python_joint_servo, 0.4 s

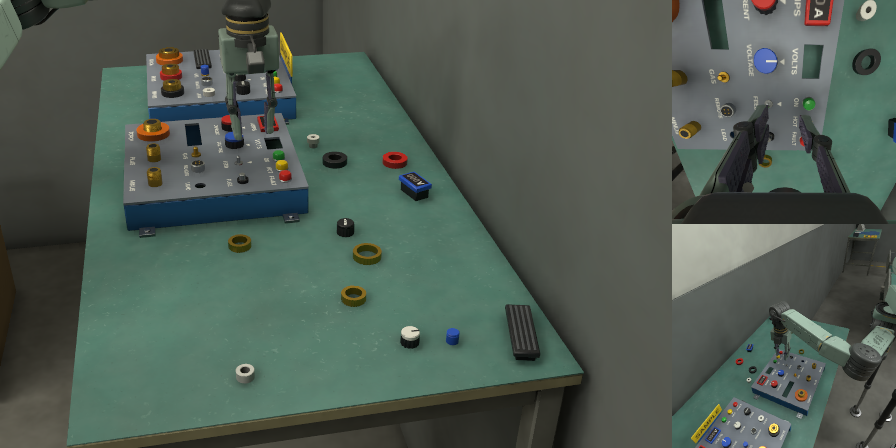R joints -64 102 80 103 77 97 66, 704 92 123, 1 0 -100, 95 -30 1, 38. Torso joints 620. Base. Camera 220 -1000 664, 43 74 -52, 87 -50 1
arm.servo_j([-1.116, 1.772, 1.395, 1.800, 1.337, 1.689, 1.160])
arm.gripper.move(0.038)
torso.move(0.620)
base.move(0.000, 0.000, 0.000)

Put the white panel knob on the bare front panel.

arm.servo_j([-0.936, 1.797, 1.408, 1.822, 1.307, 1.661, 0.967])
